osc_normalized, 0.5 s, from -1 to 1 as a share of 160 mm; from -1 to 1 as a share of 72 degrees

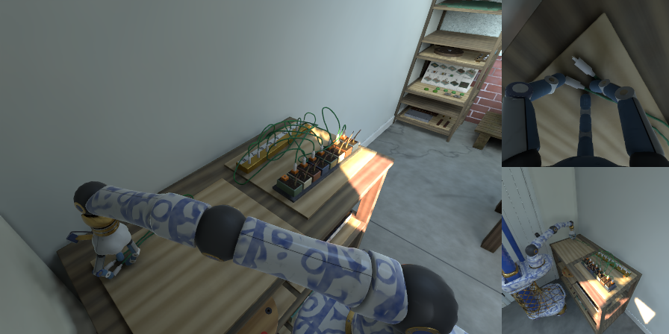R 667 289 869, 5 6 -100, 34 -94 -4, 33, tips 0 -42 145, 14 8 147, -13 8 147. Base. Camera 100 327 1537, 55 -55 -63, -72 -69 -3

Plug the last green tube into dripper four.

[-0.002, -0.001, 0.041, 0.000, 0.000, 0.000, 0.38, 0.000, 0.067, 0.005, 0.045, 0.026, 0.000, -0.047, 0.025, 0.000, 0.000, 0.000, 0.000]
